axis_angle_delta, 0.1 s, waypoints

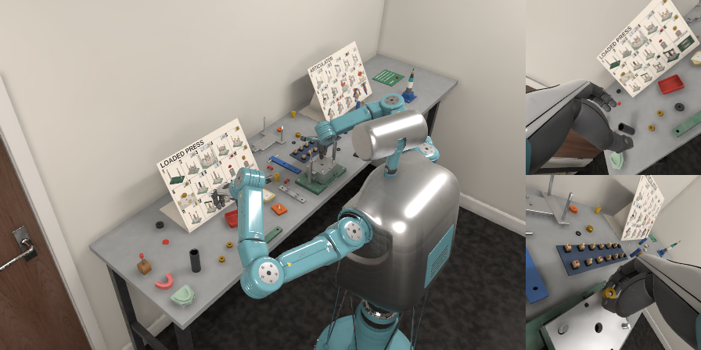R 525 -308 88, 0 1 -100, 42 -91 0, 15, tips 14 33 123, 23 63 125, 6 63 124. L 430 351 296, 0 0 -100, -100 -1 0, 63, tips 15 -7 125, 21 -85 125, 4 -86 125. Base. Camera -389 1125 1388, 50 -57 -64, -75 -66 0

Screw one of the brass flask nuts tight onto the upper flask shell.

right position: 0.0 -0.1 0.1; rotation: 0.00 0.01 -1.00 15.2; gripper: 0.1; thumb: 0.3 1.7 -0.6; index: -0.1 -0.8 -0.2; middle: 0.0 -0.7 -0.3
left position: 0.0 -0.1 0.0; gripper: 6.4; thumb: 0.0 -0.1 0.0; index: 0.0 0.0 0.0; middle: 0.0 -0.1 0.1
base: 0.0 0.0 0.0
